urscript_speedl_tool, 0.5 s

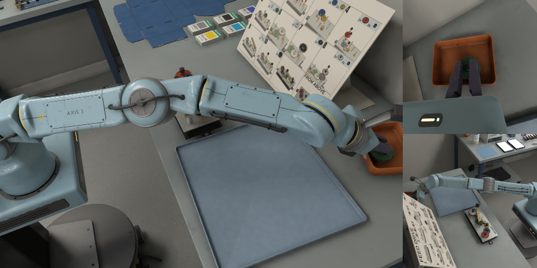R 321 542 426, 82 56 7, 7 1 -100, 12. Base. Camera 589, -9 73 68, 99 12 0

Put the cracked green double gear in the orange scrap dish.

speedl(in_tool([-0.020, 0.001, 0.014, 0.00, 0.00, 0.00]), a=5)
rq_move(245)
set_base([0.000, 0.000, 0.000])
